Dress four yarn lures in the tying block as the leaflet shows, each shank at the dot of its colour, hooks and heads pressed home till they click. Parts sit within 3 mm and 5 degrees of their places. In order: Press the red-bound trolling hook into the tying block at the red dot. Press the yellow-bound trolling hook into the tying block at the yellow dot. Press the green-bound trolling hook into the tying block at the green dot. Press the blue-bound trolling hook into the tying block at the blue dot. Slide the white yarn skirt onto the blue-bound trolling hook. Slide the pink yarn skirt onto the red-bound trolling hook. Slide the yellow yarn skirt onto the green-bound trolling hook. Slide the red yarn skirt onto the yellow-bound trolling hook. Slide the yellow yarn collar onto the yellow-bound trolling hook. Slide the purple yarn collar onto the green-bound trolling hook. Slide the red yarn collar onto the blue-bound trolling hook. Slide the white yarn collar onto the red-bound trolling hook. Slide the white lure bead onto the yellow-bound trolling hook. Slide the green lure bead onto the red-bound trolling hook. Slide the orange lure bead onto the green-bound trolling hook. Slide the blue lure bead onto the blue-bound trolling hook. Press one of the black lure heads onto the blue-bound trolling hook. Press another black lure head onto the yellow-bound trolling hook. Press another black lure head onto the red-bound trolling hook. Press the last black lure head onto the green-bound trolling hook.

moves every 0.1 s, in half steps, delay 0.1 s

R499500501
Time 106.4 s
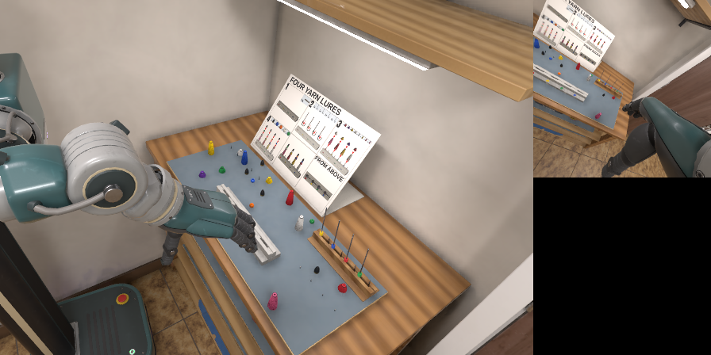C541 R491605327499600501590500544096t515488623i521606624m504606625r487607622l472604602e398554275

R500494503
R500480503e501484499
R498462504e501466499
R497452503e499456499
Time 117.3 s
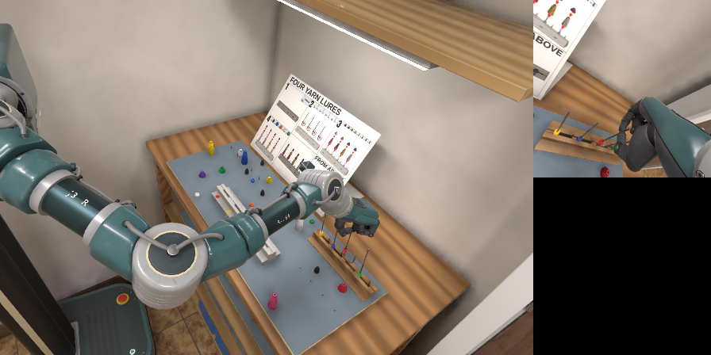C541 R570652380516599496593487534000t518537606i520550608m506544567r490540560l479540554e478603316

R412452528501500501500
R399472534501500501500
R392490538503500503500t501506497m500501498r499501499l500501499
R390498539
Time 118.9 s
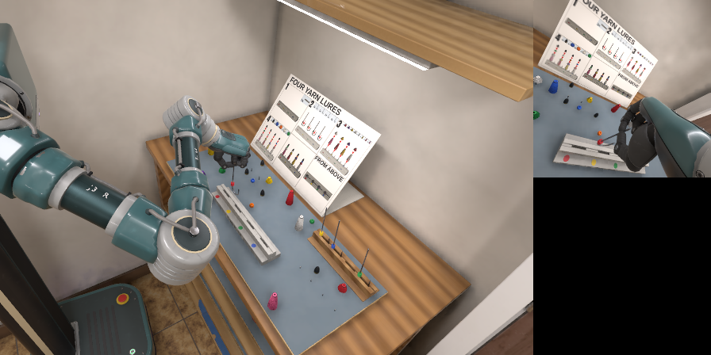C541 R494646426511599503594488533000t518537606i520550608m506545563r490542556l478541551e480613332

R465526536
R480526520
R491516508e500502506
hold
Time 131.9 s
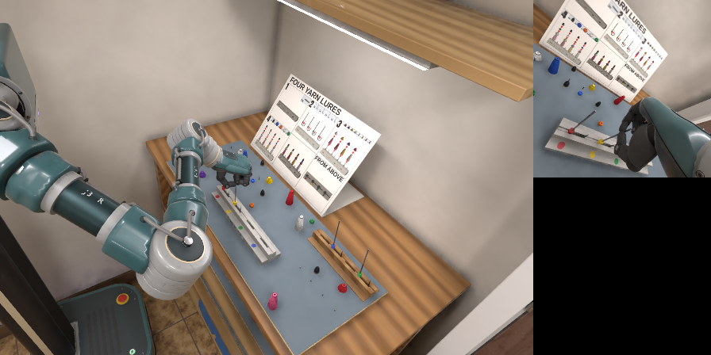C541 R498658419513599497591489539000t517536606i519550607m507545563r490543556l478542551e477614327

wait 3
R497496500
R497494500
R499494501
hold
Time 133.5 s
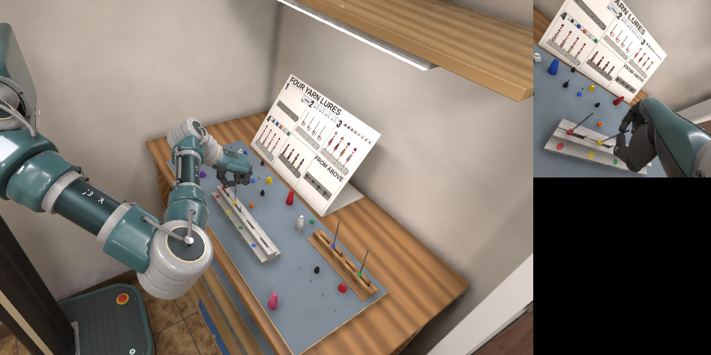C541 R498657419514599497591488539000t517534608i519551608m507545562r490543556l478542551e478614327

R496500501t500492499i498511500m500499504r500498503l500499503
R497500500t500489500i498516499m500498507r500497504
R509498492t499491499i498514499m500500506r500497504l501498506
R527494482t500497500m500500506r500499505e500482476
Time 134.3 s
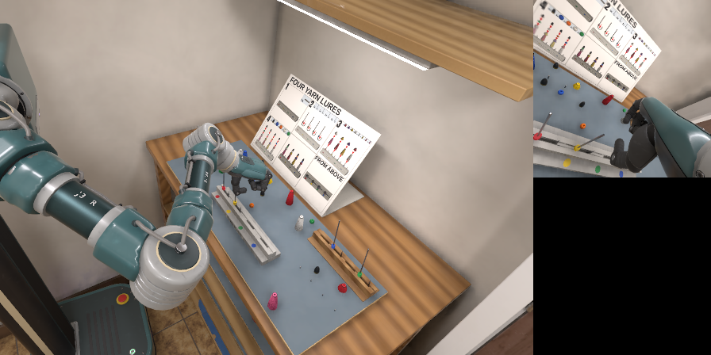C541 R510656411514599497592488538017t517524607i517569608m507544573r490540564l478540558e477609320

R591484443499502499500e491470460
R591486443
R590486444500502497500
R590486441501504499500
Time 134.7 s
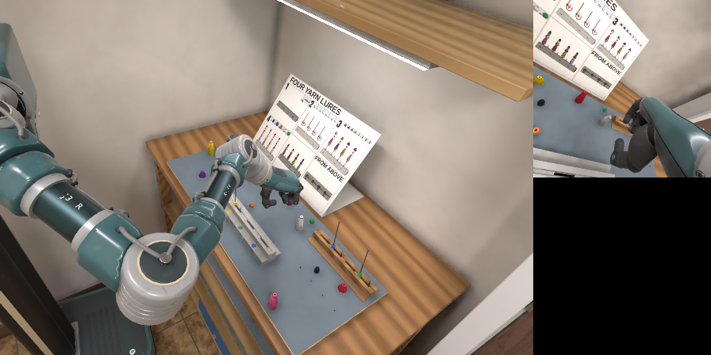C541 R530654399514599497592488537017t517525607i517569608m507544574r490540566l478540559e475603312

R588486443
R591486443500502497500
R590486444500502497500
R590486444e508484506
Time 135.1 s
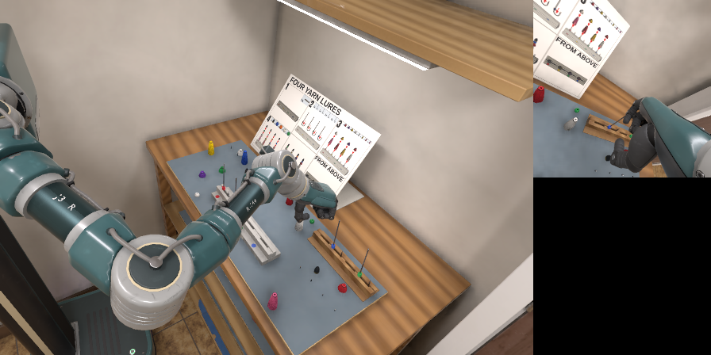C541 R550651387515599497593487536017t517525607i517569608m507544574r490540566l478540559e475600309

R590486444500502497500e512486513
R590490444e513494521
R581500449e515498526
R571508456
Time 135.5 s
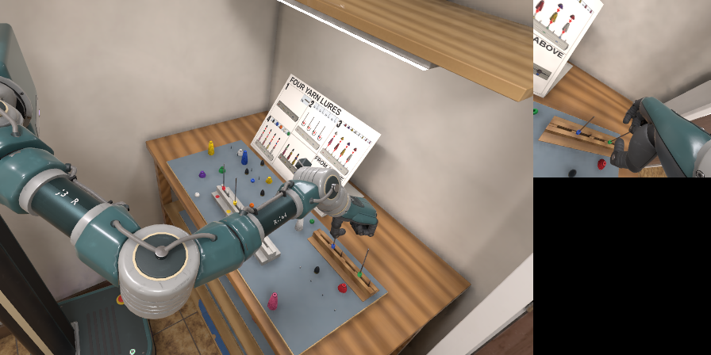C541 R570649375515599497593487535017t517525607i517569608m507544574r490540566l478540559e477598311

R546518470499502499500
R524522484
R506516495
hold
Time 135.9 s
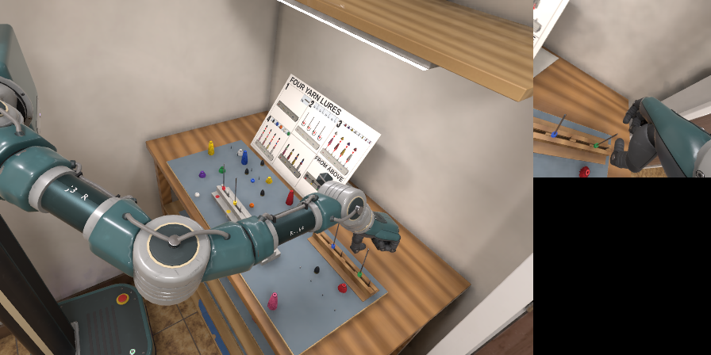C541 R579653369515599496593487534017t517525607i517569608m507544574r490540566l478540559e479598316

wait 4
R497498503
hold
R497498503
hold
hold
R497512500t501505500i501495500
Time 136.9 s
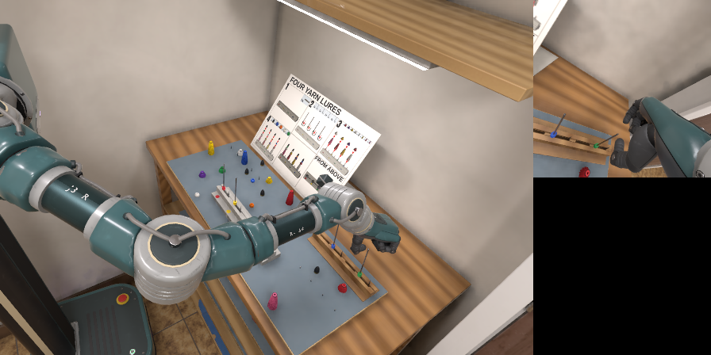C541 R579654369516599496593487534017t517525607i517569608m507544574r490540566l478540559e479599317

R497528497
R497534497i500495500
R497528497i500495500
R497518500t500501500i501495500
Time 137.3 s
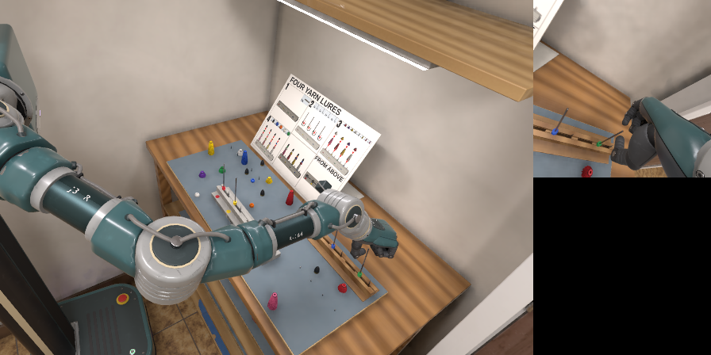C541 R579659369516599496593487534010t518529607i518565608m507544574r490540566l478540559e479601317

R496512501t500502500i501495500
R496506501t500503500i501495500
Rt499504500i500495500
Ri500495500
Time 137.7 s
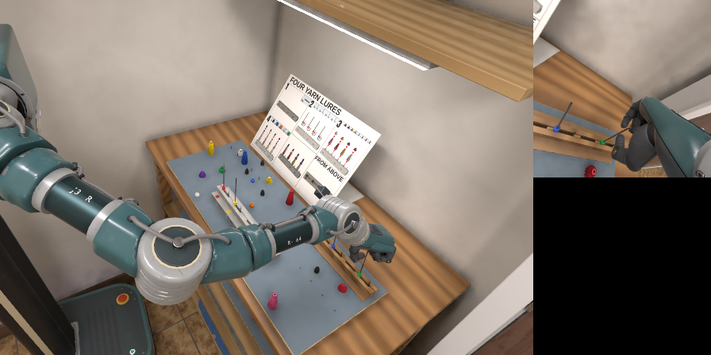C541 R579662369516599496593487534005t518531607i519559608m507544574r490540566l478540559e479602318

Rt500504500i501495500
Ri500495500
Rt500503500i500497500
Rt500503499
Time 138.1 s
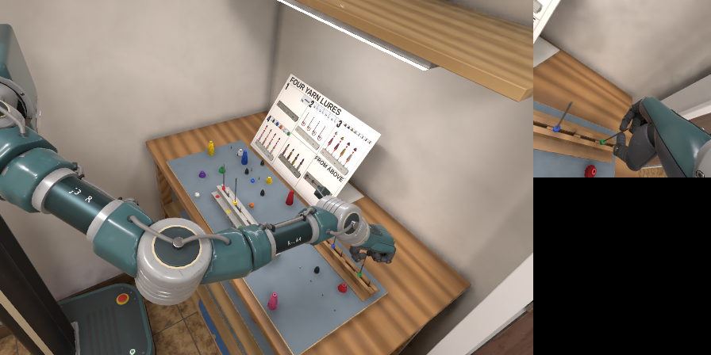C541 R579662368516599496593487534000t517536607i519553608m507544574r490540566l478540559e479602318

Rt500501498i500498498
Rt501503497i501496497m500500498r500500498l501500498
Rt501504497i501494496m500500497r500500497
R496496501m500500497l501500497
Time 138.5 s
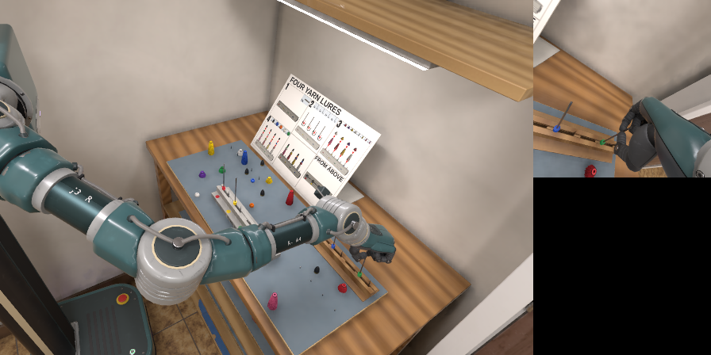C541 R579662368516599496593487534000t517537606i519551607m507544573r490540565l479540559e479602318

R496484501t500505498i501494497m500500497r500500497
R494468503m500500497r500500497l501500498
R488454505m500500497l500500498
R478444509501500501500m500500497r500500497l500500498
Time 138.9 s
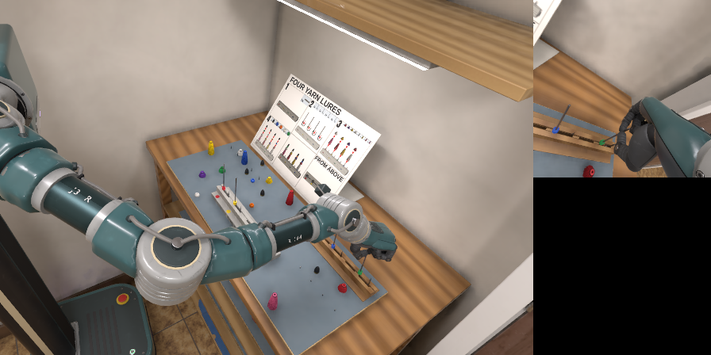C541 R579659369516599496593486534000t517537606i519550607m507544569r490540561l479540556e479601317

R458436519
R436436530m500500497r500501497l500501498
R414452542501500501500e482482462
R401472548504500502500e482488465
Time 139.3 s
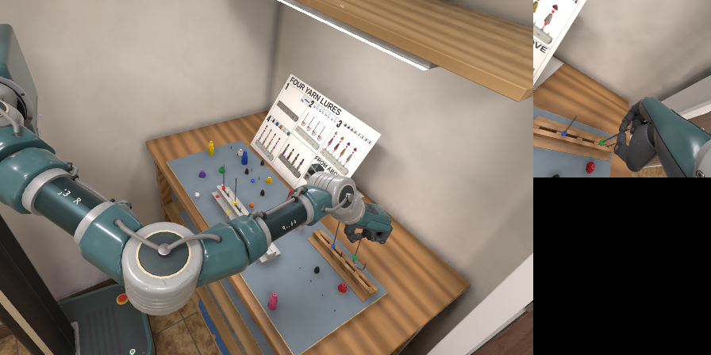C541 R572647372516599497593487534000t517537606i519550607m507544566r490540559l479540553e477597311

R395492551504500504500m500501498r500501499l500501498e485498474
R394502552504500504500e487502479
R395504553504500504500
R394504552t501506498r500501499
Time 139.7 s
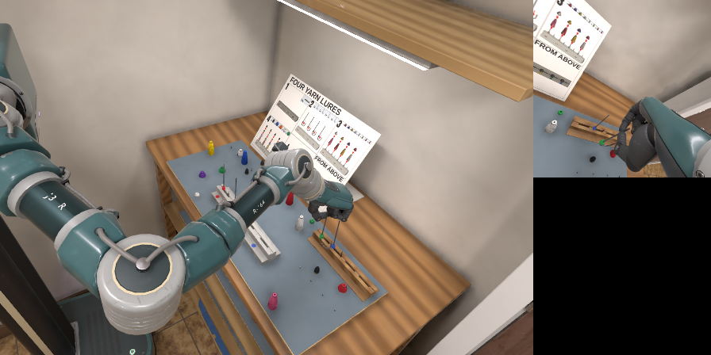C541 R551643382514599499593487533000t517537606i519550607m507545563r490541557l478541551e473595305

R394504552504500504500
R394506552
R395508553503498503500
R398512551503498503500
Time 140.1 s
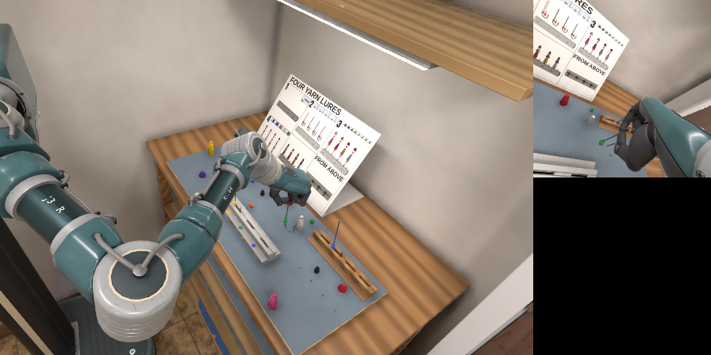C541 R529644393512599502594488533000t517537606i519550608m507545563r490542556l478541551e472598304

R411516544503500503500e508514517
R429522534
R453526523
R474528513
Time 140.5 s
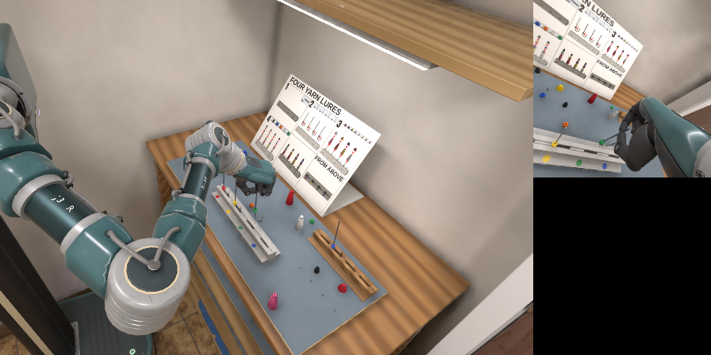C541 R510647402511599504594488533000t517537606i519550608m507545563r490542556l478541551e474601308

R487516506
hold
hold
hold
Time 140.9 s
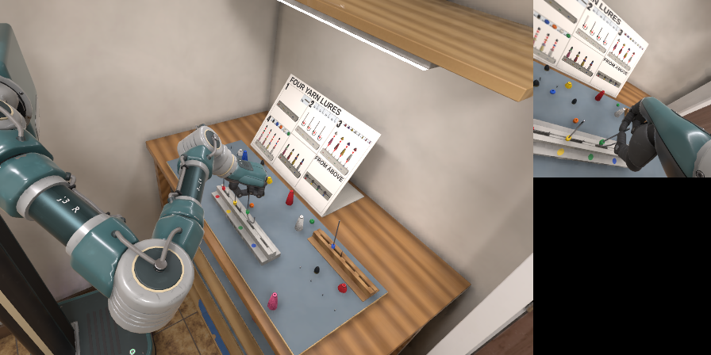C541 R507651404511599504594489533000t517537606i519550608m507545563r490542556l478541551e474604309

R501500501499508501500
R503502503497514503500
R500504503496512501500
R499504501
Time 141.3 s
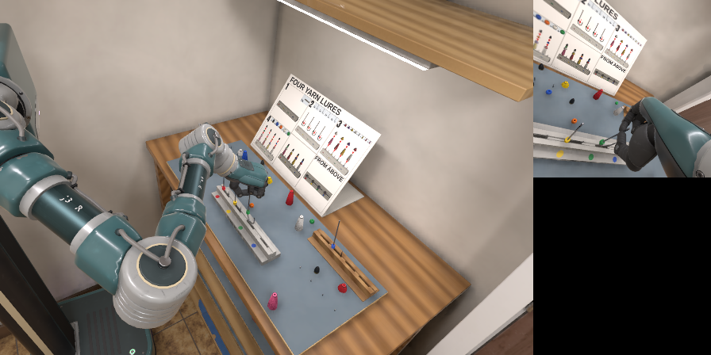C541 R508652404509600502596490527000t517537606i519550608m507545563r490542556l478541551e475605311

R497510500
R497516500
R497520500
R497522503
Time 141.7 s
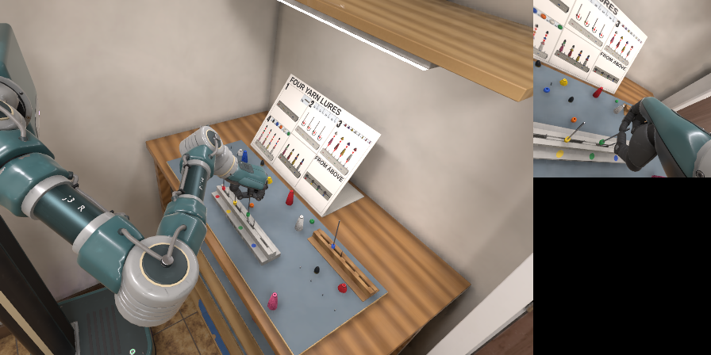C541 R508654404510600501596490526000t517537606i519550608m507545563r490542556l478541551e475606312

R497518503
R499514501
R497510500
R497508500
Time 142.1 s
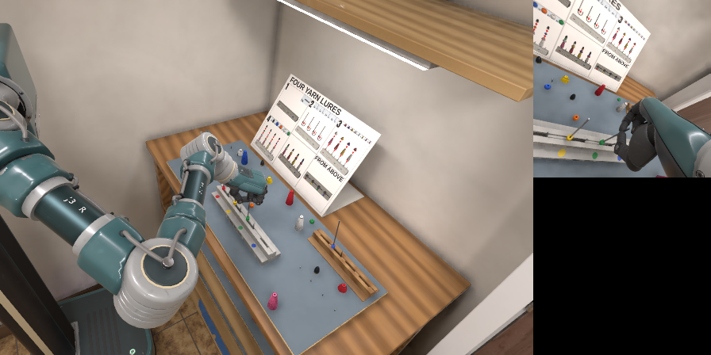C541 R508658404510600501596490526000t517537606i519550608m507545563r490542556l478541551e474608313

R497506500
R497506500500500500500
R500506500
R500504500
R499498501
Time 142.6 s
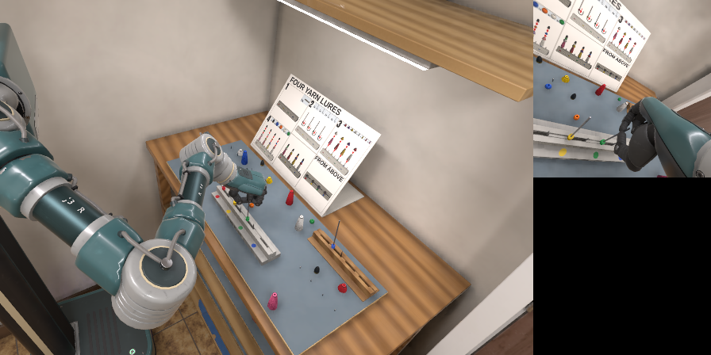C541 R507659404510600502596490526000t517537606i519550607m507545563r490542556l478541551e474608313

R499492501
hold
hold
hold
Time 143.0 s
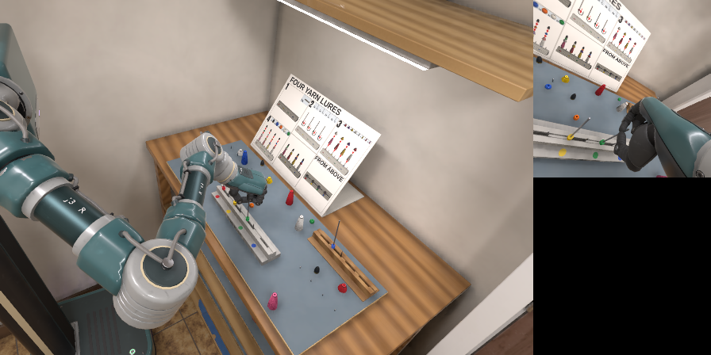C541 R508658404510600501596490526000t517536607i519550607m507545563r490542556l478541551e474608313

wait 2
Rt501503498i501498498
Rt500500499i500499500
R499498501t500499500i500501500
Rt500498500i500502500
R497500500t500498500i500503500
Rt500498500i499503500
Rt500493500i498511500m500499504r500500503l500499503
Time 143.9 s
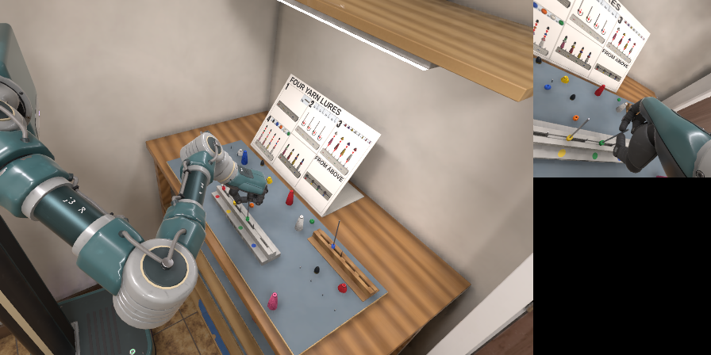C541 R508658404510600501596490526000t517533607i519553608m507545563r490542556l478541551e474608313

R499498499t500489500i498516500m500498507r500499504
R506496489m499498507r500498507l501498506
R517492474t499497499m499500506
R531488451499498499500t500501500m500501504r500500504l500500503
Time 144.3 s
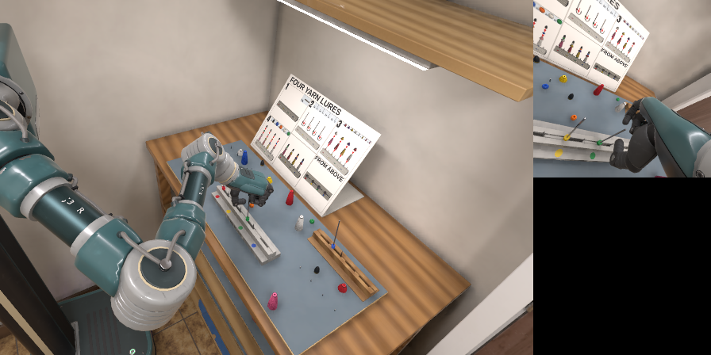C541 R509658402510600501596490526018t517523607i517568608m506543570r490540562l479540556e474607312

R545486433497496497500t500502500m500501503r500500502l500500502
R557484423497496497500r500500502l500500502e474456440
R565482423497496497500m500500501e475456448
R577480434497496497500e482466465
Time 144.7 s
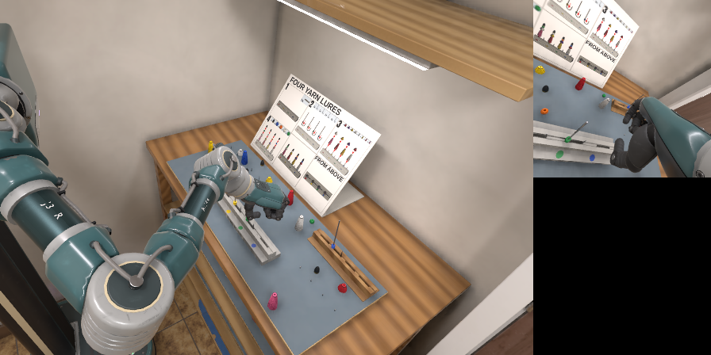C541 R520655388511599500595489529017t517525607i517569608m506544574r490540565l479539559e469601301

R586480450497496497500
R596480476497496497500
R600480502497496497500
R599482527497496497500
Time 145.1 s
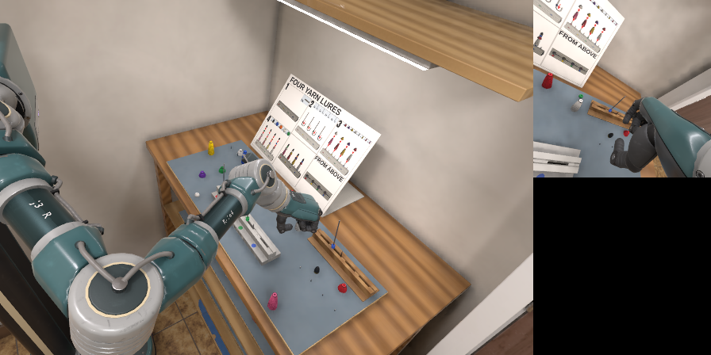C541 R539651379513599498594489532017t517525607i517569608m506544574r490540565l478539559e468596298

R595486541496498496500
R587494546e542506575
R574506541499498496500
R549516528
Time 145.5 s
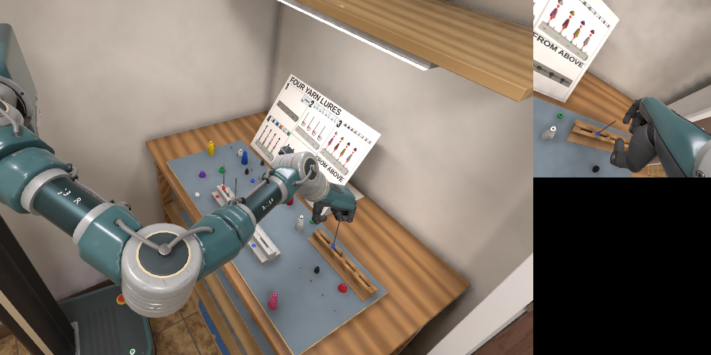C541 R560650387514599496593488534017t517525607i517569608m506544574r490540565l478539559e477598312

R525522516
R507514507
hold
R496500501
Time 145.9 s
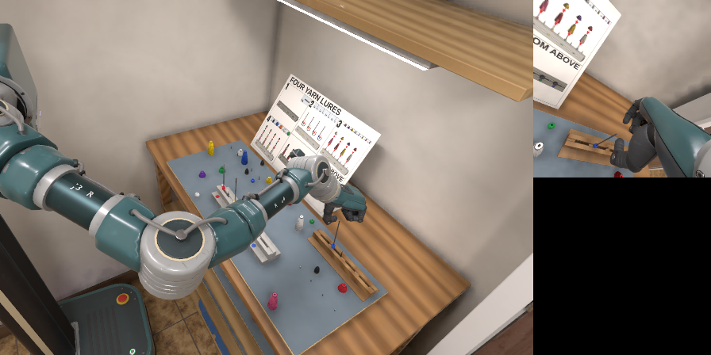C541 R565653390515599496593487534017t517525607i517569608m506544574r490540566l478539559e480600319

R496500501
hold
hold
R497514500t500505500i500495500
R497530500
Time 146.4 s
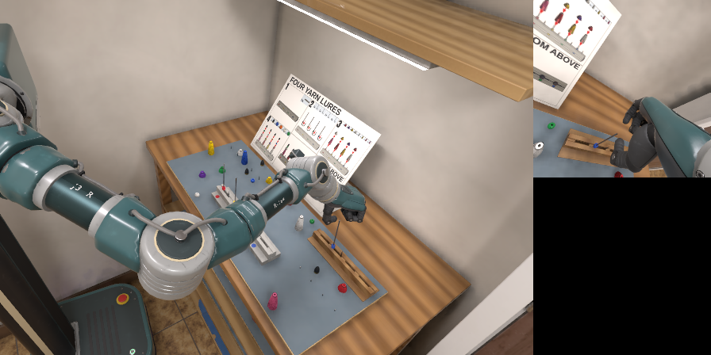C541 R565653390516599496593487534017t517525607i517569608m506544574r490540566l478539559e480600319

R497534500i500495500
R499528501500502500500i501495500
R499520499t500501500i500495500
R497514500t501502500i501495500
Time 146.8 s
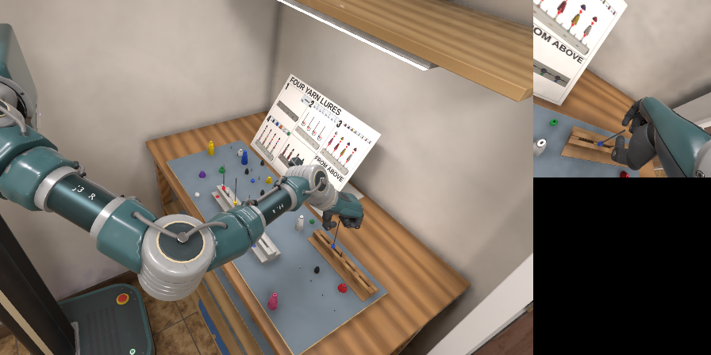C541 R565660390515599496593487534009t517530607i518563608m506544574r490540566l478539559e480603320

R497506500t500503500i500495500
Rt500504500i501495500
Rt500504500i501495500
Rt500504500i501495500
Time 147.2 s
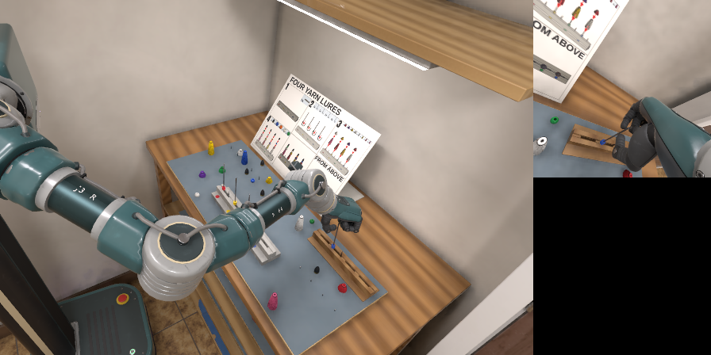C541 R565662389515599496593487534003t517533607i518557608m506544574r490540566l478539559e479604321

Ri500496499
Rt500503499
Rt500501499
Ri500497499
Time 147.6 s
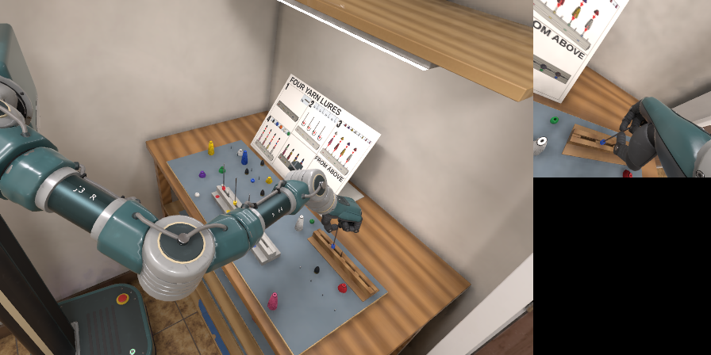C541 R565662389515599496593487534000t518537607i519552608m506544574r490540566l478539559e480604321

Rt500502498i501495498m500500497r500500498l500500498
Rt501505497i501494497r500500497l501500497
R496496501m500500497
R496486501t501507497i501494497m500500497r500500497l501501498
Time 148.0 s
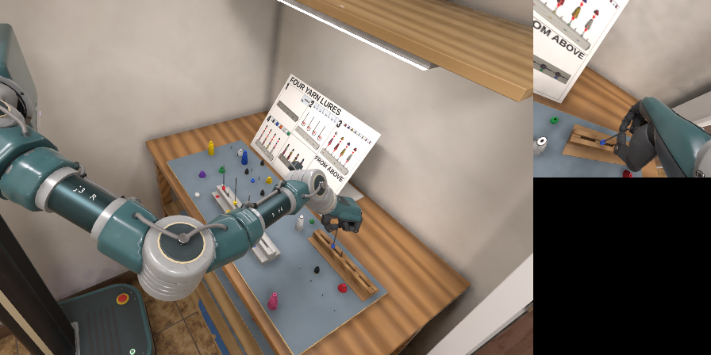C541 R565662389515599496593487534000t517537606i519550607m507544572r491540564l479539557e480604321

R496472501m500500497r500500497l500500498
R490460501m500500497l500500498
R483454499m500500497r500500497l500500498
R466446501
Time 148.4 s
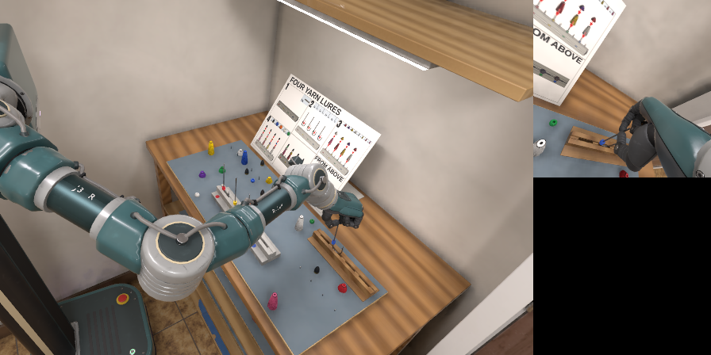C541 R565657389515599496593487534000t517537606i519550608m507544568r491540560l479540555e480602319

R446444503501500501500i501494496m500500497r499501497l500501498
R423454501503500503500e484476455
R404474500504500504500
R395494500504500504500m500501498r500501499l500501499
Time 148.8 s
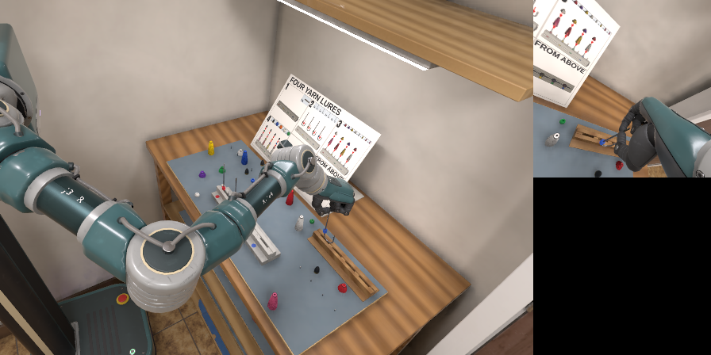C541 R555647389515599497593487533000t517537606i519550608m507544565r490541557l479541552e477598312

R394508501507500505500
R399514501507500505500
R402516501504500504500r500502499
R415516501504500504500
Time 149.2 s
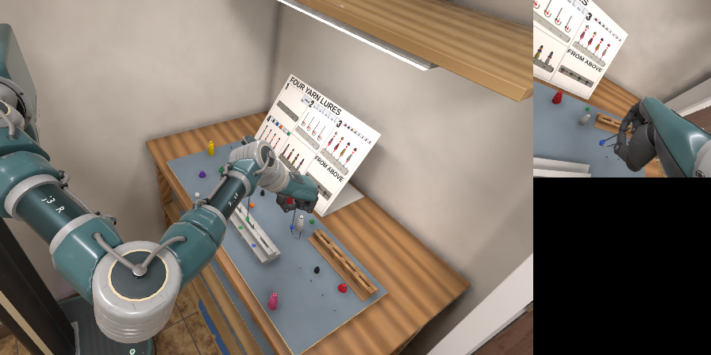C541 R533647389512599502594488533000t517537606i519550608m507545563r490542557l478542551e471597302

R432516502
R452516500
R466516501
R483510502
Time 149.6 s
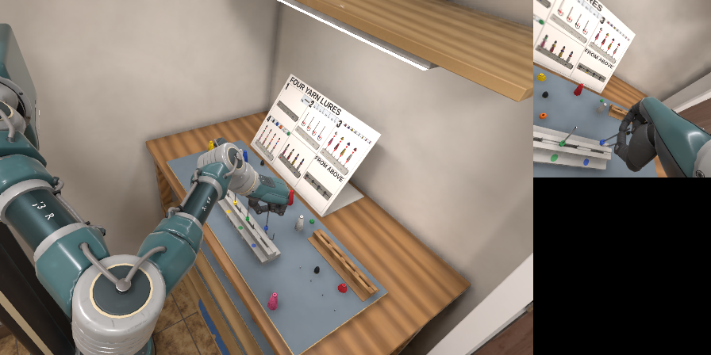C541 R519650389511599504594489532000t517537606i519550608m507545563r490543556l478542551e468598298

hold
hold
hold
R499500501497504500500
R499504501496508501500
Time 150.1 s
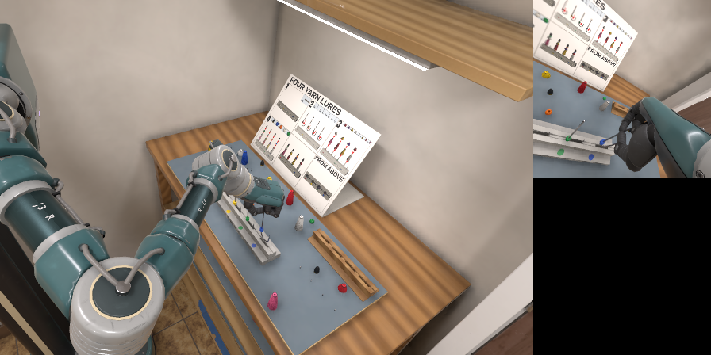C541 R517652389510599504594489532000t517537606i519550608m507545563r490543556l478542551e468599298

R497512503497506500500
R497518503
R499522501e501502504
R497522500
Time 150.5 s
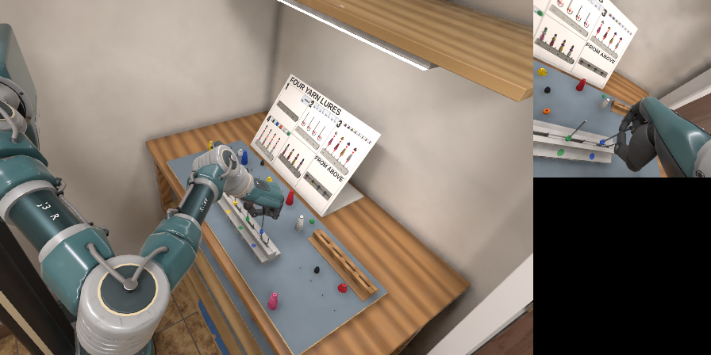C541 R517654390510599502595490529000t517537606i519550608m507545563r490543556l478542551e468600300

R497518500
R496514501
R499510501
R499506501
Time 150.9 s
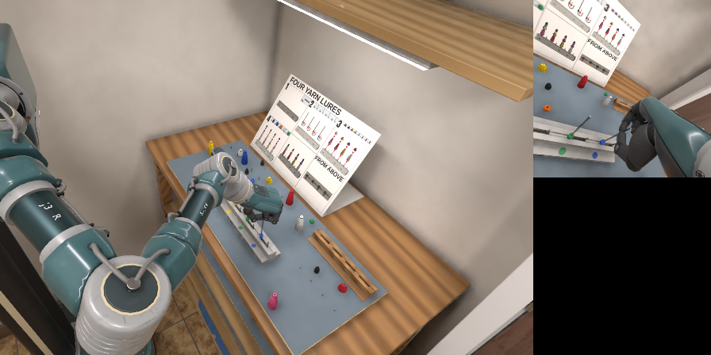C541 R517658390510599502595490529000t517537606i519550608m507545563r490543556l478542551e469601300

R497508500
hold
hold
Rt501506498
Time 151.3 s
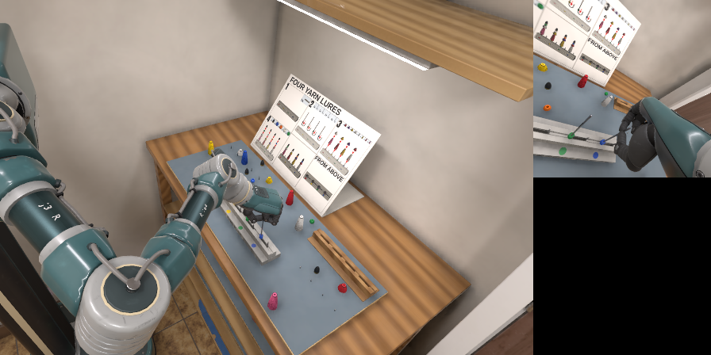C541 R517659390511599502595489529000t517537606i519550607m507545563r490543556l478542551e468601300

R497498500
R497494500
R496492501
R496494501
hold
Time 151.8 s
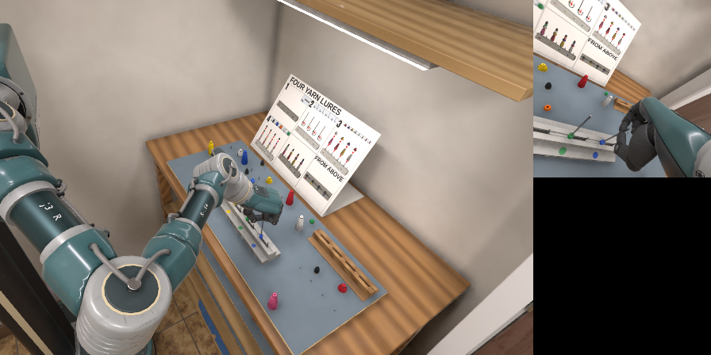C541 R517658390510599502595490529000t517537606i519550608m507545563r490543556l478542551e468601300

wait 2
Rt501503499i501497498
R499498501t500500499i500499500
Rt500499500i500501500
Rt500498500i499502500
Rt500498500i499502500
Rt500497500i499503500
Rt500493501i499510500m500499504r500498504l500499501
R496498501t500495501r500499503l501497503
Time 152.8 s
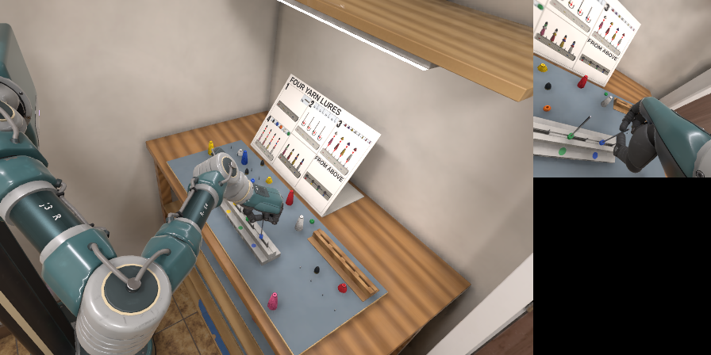C541 R517658390510599502595490529000t517534607i519553608m507545563r490543556l478542551e469601300

R496484501t500498500m499500507r500498507l501498505
R497468500t500502499m499500506l500499503
R497462500m500500506r500500504l500500502
R499464501m500500502r500500502l500500502
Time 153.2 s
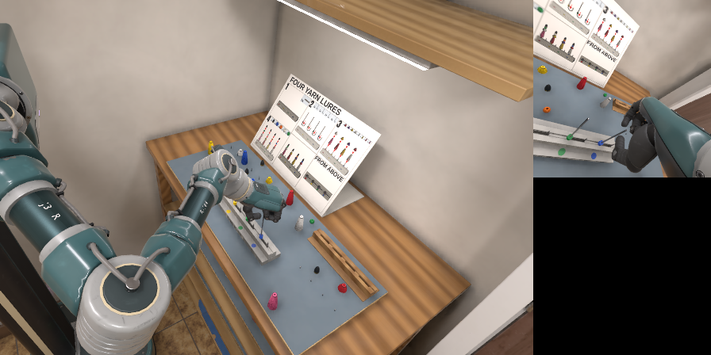C541 R517655390510599502595490529008t517530607i518562608m506544570r490541562l479539556e469600300

R497478503m500500502r500500502
Rm500500502
Rr500500502l500500502
hold
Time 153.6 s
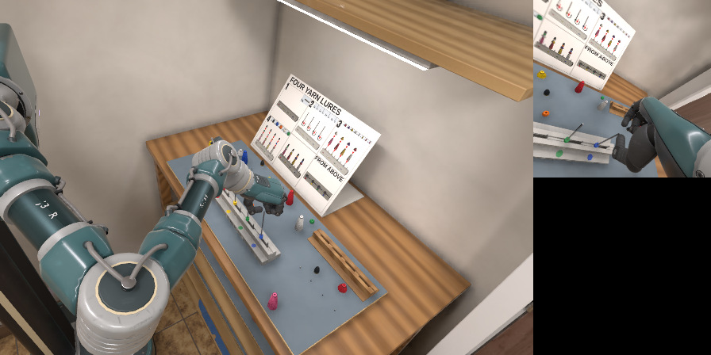C541 R517651390510599502595490529007t517531606i518563608m506543574r490541566l478539559e469599300

hold
Rt501497504i499505505m500500504
Rt501486514i499517515m499505523
Rt501471517i501531516m497528543
Rt498463512i504535509m498552544
Rt499472504i505521502m498550526
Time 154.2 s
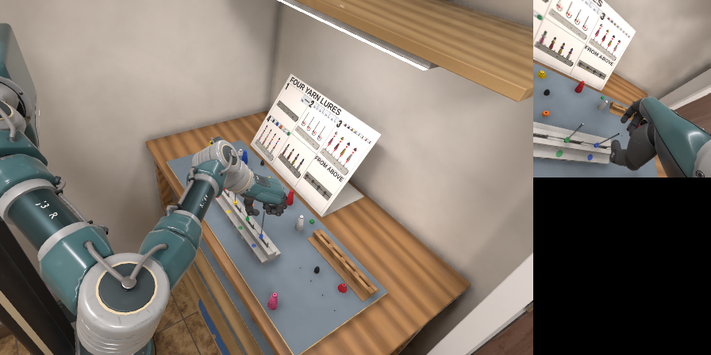C541 R517651390510599502595490529033t518517620i517581623m505549600r490541566l478539559e469599300

Rt497485498i505508499m503535507
Ri503503499m503517500
hold
hold
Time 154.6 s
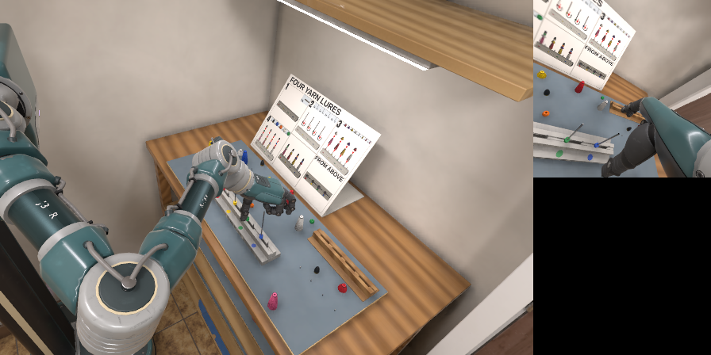C541 R517651390510599502595490529096t516489623i523601626m505603626r490541566l478539559e469599300

R497482503t500509502i501498500m500496500
R500468506t500515502i501492500m500490500
R502460514t500516501i500491500m500489500
R506464527t500511500i500494499m500489500
